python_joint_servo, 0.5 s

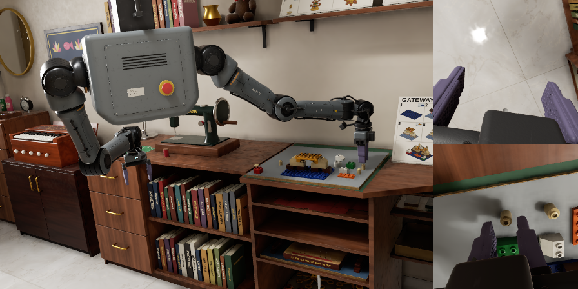R joints -1 48 92 39 14 -86 39, 10 -874 820, 0 0 -100, -59 81 0, 28. L joints 15 -9 -29 79 -4 -97 35, 463 -11 779, 0 0 -100, 0 -100 0, 94. Torso joints 447. Base. Camera -1371 257 1367, 91 -33 -25, -36 -93 -9
right.servo_j([-0.011, 0.831, 1.606, 0.675, 0.238, -1.502, 0.683])
right.gripper.move(0.028)
left.servo_j([0.266, -0.163, -0.506, 1.379, -0.074, -1.689, 0.604])
left.gripper.move(0.094)
torso.move(0.447)
base.move(0.000, 0.000, 0.000)

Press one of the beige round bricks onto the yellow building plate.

right.servo_j([-0.008, 0.850, 1.620, 0.592, 0.224, -1.436, 0.690])
left.servo_j([0.265, -0.162, -0.507, 1.379, -0.075, -1.689, 0.604])
